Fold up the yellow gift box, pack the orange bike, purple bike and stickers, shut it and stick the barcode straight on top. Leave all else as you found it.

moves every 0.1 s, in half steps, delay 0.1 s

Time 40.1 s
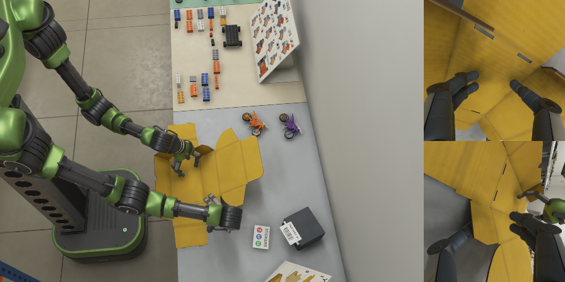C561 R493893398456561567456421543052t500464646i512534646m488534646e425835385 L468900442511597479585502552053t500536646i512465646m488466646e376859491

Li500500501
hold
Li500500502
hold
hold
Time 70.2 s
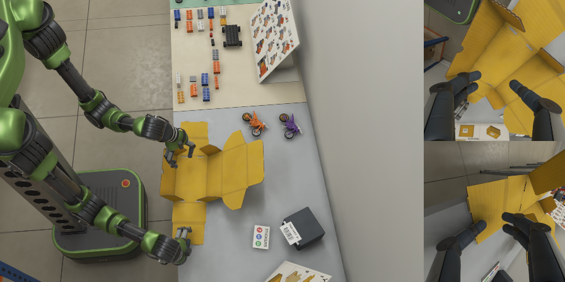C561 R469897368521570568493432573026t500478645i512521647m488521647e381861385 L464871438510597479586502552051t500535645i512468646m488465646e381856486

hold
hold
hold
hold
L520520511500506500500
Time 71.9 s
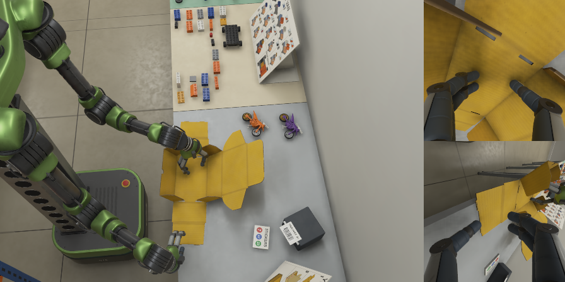C561 R461890360522566572494427569047t500467646i512532647m488532647e380860382 L474900444508597478591502541051t500535645i512468645m488466647e379858491

R452510473512502502500 L471502492500492500500
R466530480510502501500i500502500m500502500 L469502492500490500500i500495502
R482546485 L469502492500492500500i500493502
R491558489 L468504489500492500500i500492502
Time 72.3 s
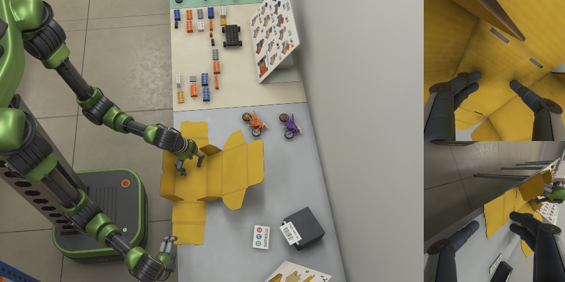C561 R455894356523562575495423564052t500465646i512534647m488534647e378861381 L470900442509597478589502546051t500535645i512470646m488466647e377859491

R496560492 L469504492500492500500i500492502
R497544495 L477506494i500491502
Li500490502
R498508499 L490508499i500489502
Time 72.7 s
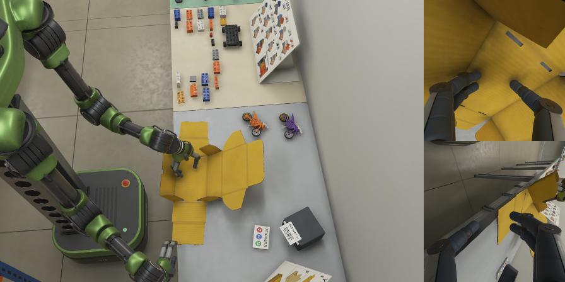C561 R455901354523561576496423564052t500465646i512534647m488534647e377861381 L467900441510597478587502548051t500535645i512470646m488466647e375860491

hold
Li500488502
Li500487502
hold
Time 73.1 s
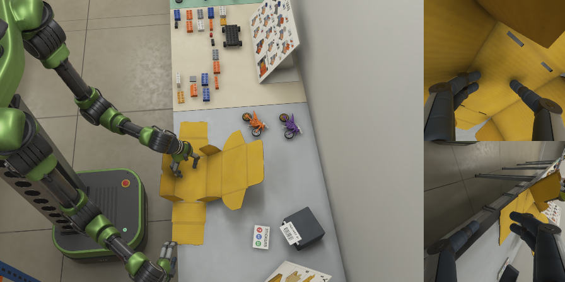C561 R455902354523561576496423564052t500465645i512534647m488534647e377861381 L466900441509597478587502549051t500535645i512468646m488466647e375860491

Li500487502
R499498504 Li500487502
R499496523500504500500 Li500487502
R498494544500506500500 Li500487502
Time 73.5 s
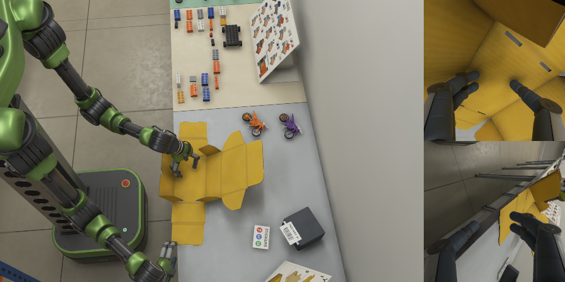C561 R455902355523561575496423564052t500465646i512534647m488534647e377861381 L466900441509597478587503548052t500535645i512466646m488466647e375860491

R499492561500510500500
R498490569500510500500
R500490570500512500500 Li500488502
R499490567500510500500 L496506501503498499500
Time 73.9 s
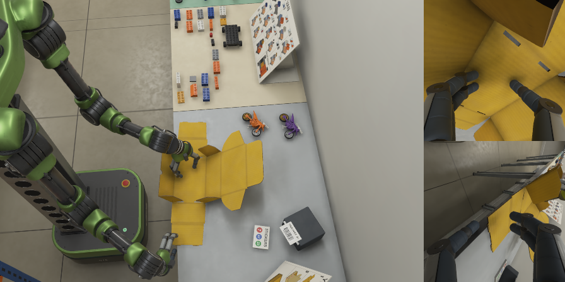C561 R455901365527562574500423564052t500465646i512534647m488534647e372863387 L466900441509597478587503549053t500535645i512465646m488466647e375860491

R498482550 L495498503508500501500i500489502
R499476529 L496490505515500501500
R498478512 L497488509525502502500
R499486504 L498488512531502502500i500497501
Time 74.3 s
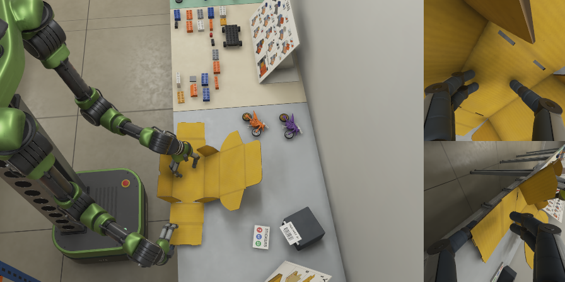C561 R455898371529562573502423564053t500464646i512534647m488534647e369864390 L466900441508598484587500549058t500535645i512456648m488466647e376859490

L490490511525502502500i500506499
L478496509515500501500i500510498
L472498508506496500500i500509498
L469500504503494499500
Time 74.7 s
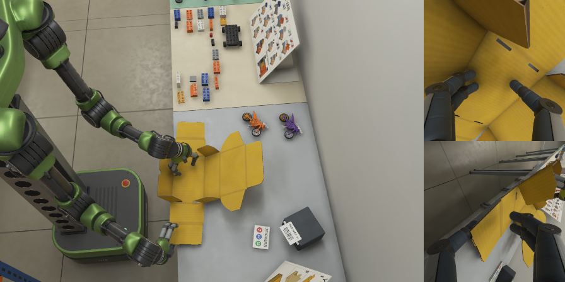C561 R455897371529562573502423564053t500464646i512534647m488534647e369864390 L464899443507600495588496548054t500535645i512463647m488466647e376859488

L470500503500492500500
L470500503500492500500
L472498503500490500500
L470498503500490500500
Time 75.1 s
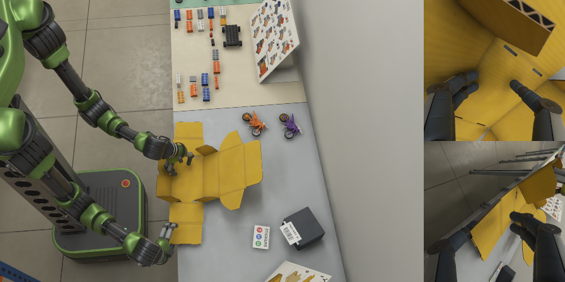C561 R455897371529562573502423564053t500464646i512534647m488534647e369864390 L459899443508600496585496552053t500535645i512465646m488466647e373860489

L470498501500490500500
L472500501500492500500
L482500503500494500500
L497500503
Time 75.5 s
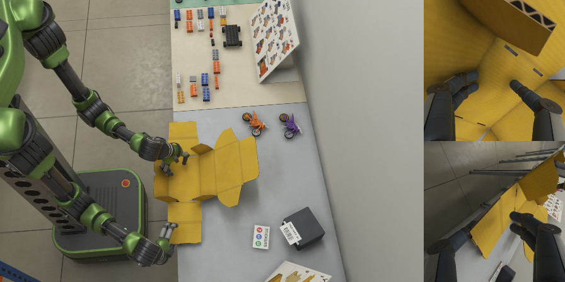C561 R455897371529562573502423564053t500464646i512534647m488534647e369864390 L455899443508600496583496556053t500535645i512465646m488466647e371860490

L522496505494502500500
L546496509486506497500
L559498511476512496500
L559502513470514494500
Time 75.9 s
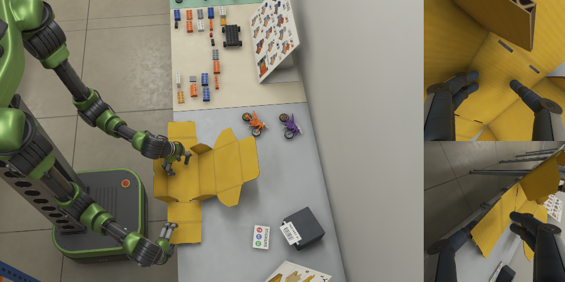C561 R455897371529562573502423564053t500464646i512534647m488534647e369864390 L461899444508599490584498554053t500535645i512465646m488466647e373860490

L540510511474512496500
L520518509
L507516504
hold
